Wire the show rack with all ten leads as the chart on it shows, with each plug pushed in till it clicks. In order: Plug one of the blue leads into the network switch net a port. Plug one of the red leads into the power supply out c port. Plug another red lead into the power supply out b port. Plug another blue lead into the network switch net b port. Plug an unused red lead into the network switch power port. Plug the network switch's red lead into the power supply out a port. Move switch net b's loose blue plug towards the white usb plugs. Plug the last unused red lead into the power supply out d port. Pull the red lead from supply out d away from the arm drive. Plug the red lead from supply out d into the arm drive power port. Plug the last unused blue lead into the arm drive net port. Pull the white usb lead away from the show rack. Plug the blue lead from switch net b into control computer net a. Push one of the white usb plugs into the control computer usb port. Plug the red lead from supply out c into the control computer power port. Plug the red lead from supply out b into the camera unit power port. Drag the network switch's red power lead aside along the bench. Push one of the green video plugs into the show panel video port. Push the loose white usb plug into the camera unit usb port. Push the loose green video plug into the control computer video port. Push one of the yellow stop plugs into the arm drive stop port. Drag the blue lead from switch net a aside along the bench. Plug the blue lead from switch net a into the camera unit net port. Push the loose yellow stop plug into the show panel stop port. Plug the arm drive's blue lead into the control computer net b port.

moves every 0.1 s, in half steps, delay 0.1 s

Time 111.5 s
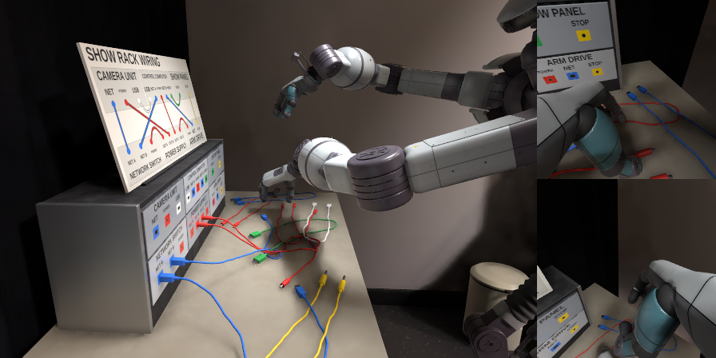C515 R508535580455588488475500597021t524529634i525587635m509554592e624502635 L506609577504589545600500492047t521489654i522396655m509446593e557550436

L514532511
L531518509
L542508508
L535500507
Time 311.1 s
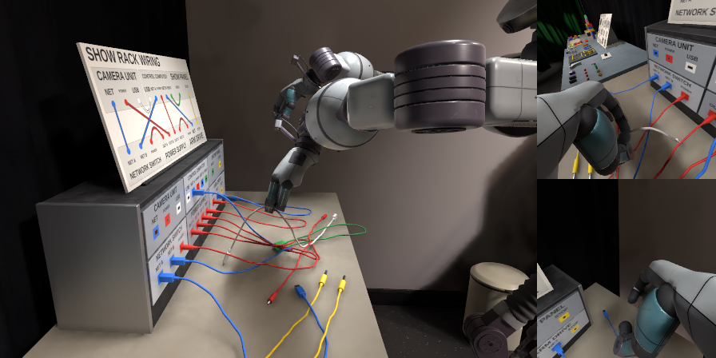C515 R507537580454588488475500597021t524529634i525587635m509554593e623509635 L503578464469595508526500596000t524452634i529436635m509444579e558504381

L508470493502504507500
L504482495500502503500
L501494498500502500500
hold
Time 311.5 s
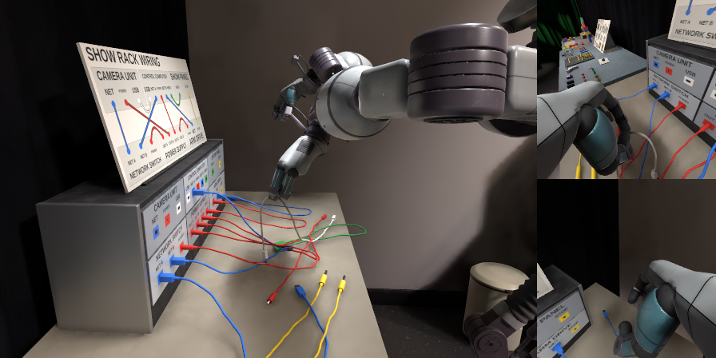C515 R508537580454588488475500597021t524529634i525587635m509554593e623509635 L505571462464593511529500596000t524452634i529436635m509444579e561500376

hold
hold
hold
hold
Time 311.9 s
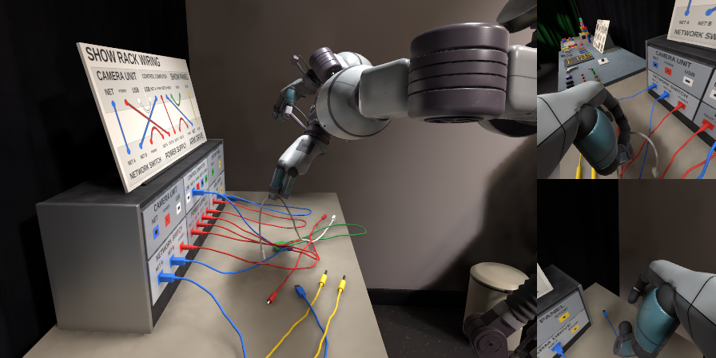C515 R507537580454588488475500597021t524529634i525587635m509554593e623509635 L505571462464593511530500595000t524452634i529436635m509444579e561500376

hold
hold
hold
hold
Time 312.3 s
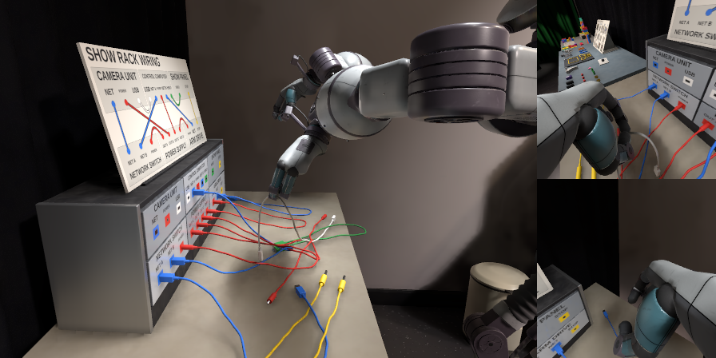C515 R508537580454588488475500597021t524529634i525587635m509554593e623509635 L505571462465593511530500595000t524452634i529436635m509444579e561500376

hold
hold
hold
hold
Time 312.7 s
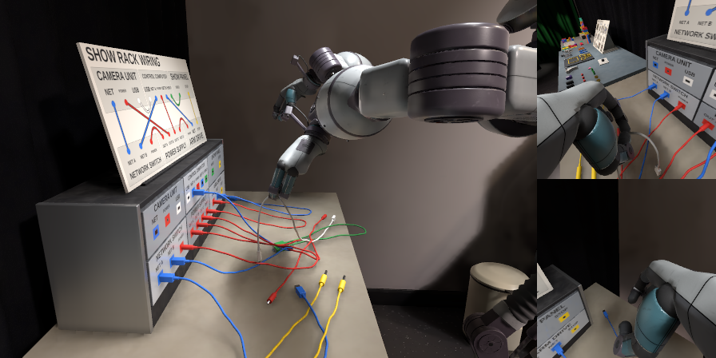C515 R508537580454588488475500597021t524529634i525587635m509554593e623509635 L505571462465593511530500595000t524452634i529436635m509444579e561500376

hold
hold
R500500497500492500500 L503490502
R499500492500482500500 L509480507500502503500
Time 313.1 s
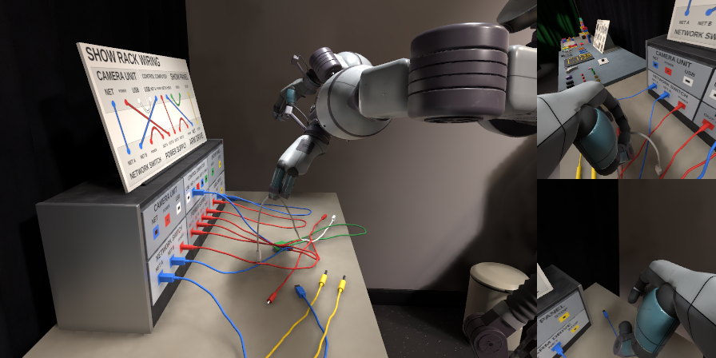C515 R508537580454588488475500597021t524529634i525587635m509554593e623509635 L505571462465593511530500595000t524452634i529436635m509444579e561500376

R500500487500468500500 L519464515502506504500
R500498484500452500500 L529456525502510504500e503472502
R498498480500434500500 L541460545502518504500e500472510
R496498479499422502500 L548472561500524503500e495480516
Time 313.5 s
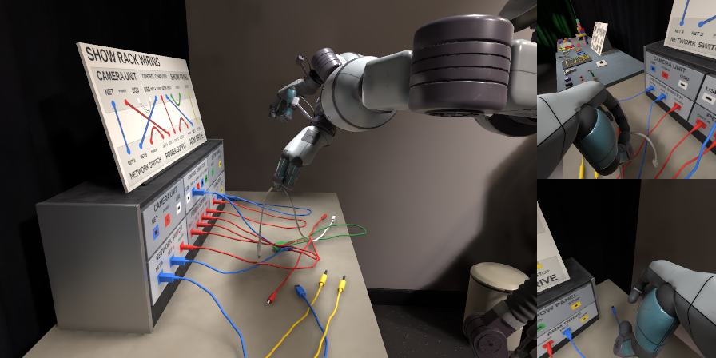C515 R507537577459589478453500588021t524529634i525587635m509554593e628510638 L508564466463592514534500594000t524452634i529436635m509444579e561497376

R493498477499418502500 L549486570500530500500e492486527
R491498475498418503500 L548498571500532500500e490492528
R490496474498422503500 L545502569500530500500e489498527
R490500474498426503500 L544506563501530498500e490500528
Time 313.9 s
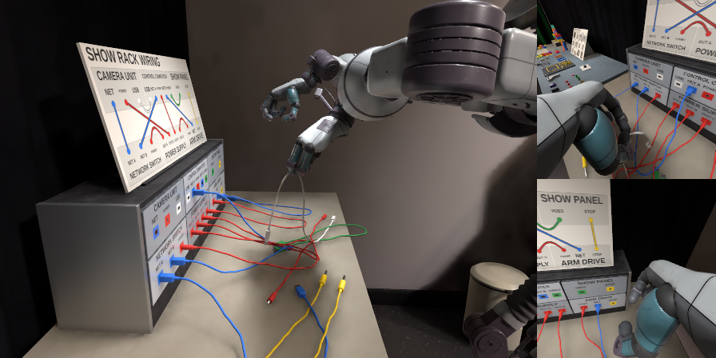C515 R507537571479589460412500547021t524529634i525587635m509554593e637511641 L519560480465591521553501585000t524452634i529436635m509444579e560493381

R490498474497428500500 L540504562501528498500e490496528
R490498474497428500500 L537504565500526500500e488496534
R490498471499426502500 L534502570500526500500e488496541
R489502468500422500500 L533506577501524498500e486500547
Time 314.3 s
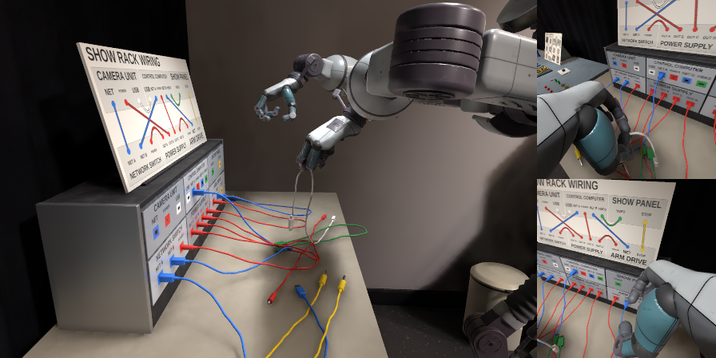C515 R506537565503589454400500494021t524529634i525587635m509554593e631513639 L528561495470591528569501572000t524452634i529436635m509444579e557493388

R489500466498420499500 L528506581501522498500e484504556
R489502463498420499500 L523508584501522498500
R490500464500424500500e399506430 L521508586502520501500e487506564
R494498469501436498500e413496433 L521508586502518501500e489502565
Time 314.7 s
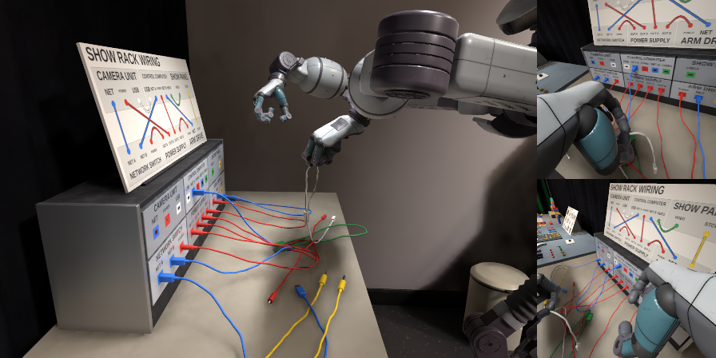C515 R505537558528588462420500441021t524529634i525587635m509554593e613517629 L535563512476592532580500559000t524452634i529436635m509444579e554493401

R497498478501452498500e434496445 L521506586503518500500e489502565
R500502484501468498500e454498461 L521508586501520498500e493508563
R499498489500482500500 L523506587502520501500e494508562
L523506587502520501500e498508567
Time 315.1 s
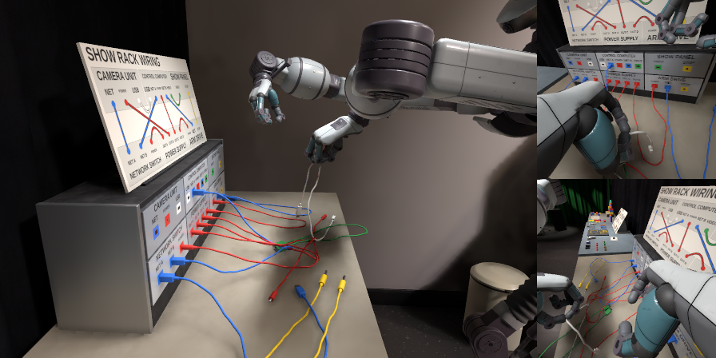C515 R504537553539588475447500415021t524529634i525587635m509554593e598516618 L539565531481592535588500548000t524452634i529436635m509444579e552494416

R500500500501498498500 L521506586502518501500e499506563
L521506586502518501500e500508561
L522512579501518498500e501516557
L514504570503516500500e504504549
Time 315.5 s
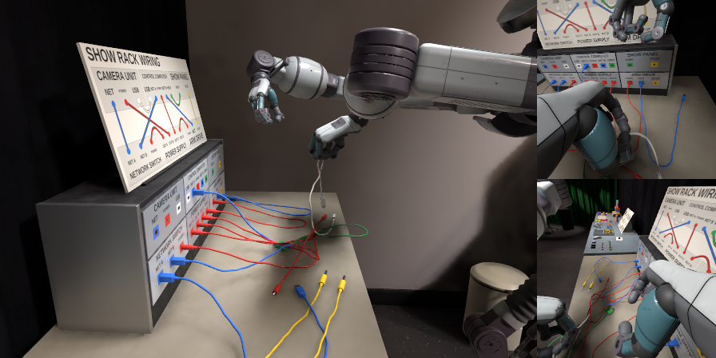C515 R504537553541588476450500414021t524529634i525587635m509554593e597516616 L544566550486592537594500535000t524452634i529436635m509444579e552496430

L512502553502512501500
L510504533502508501500
R501500498 L505502517
L502500507
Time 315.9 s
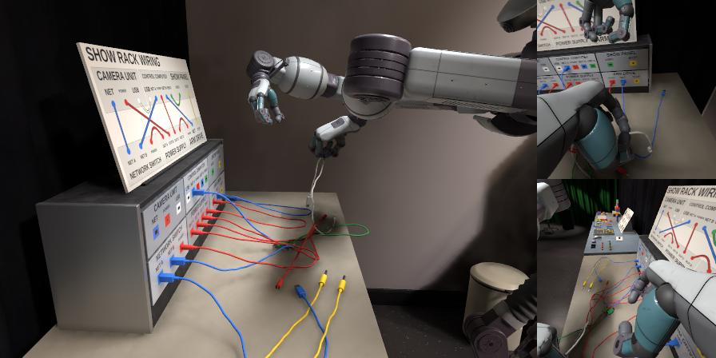C515 R504537553541588476449500414021t524529634i525587635m509554593e597516616 L547567562489592539597500526000t524452634i529436635m509444579e552496439

hold
hold
hold
hold
